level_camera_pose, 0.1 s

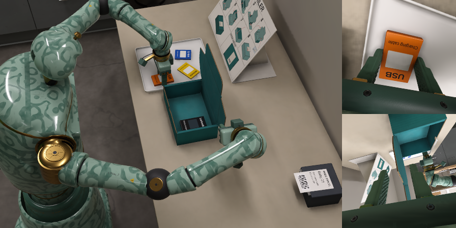R 167 1270 944, -19 61 77, -98 -5 -20, 36. L -64 1463 1346, -1 100 1, -28 -1 96, 53. Base. Camera 1483, -1 79 62, 100 2 0
R542817486481561577402495480036 L484866587499600501472499596053 B500500500

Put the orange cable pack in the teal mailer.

L484865586499600501472499596044
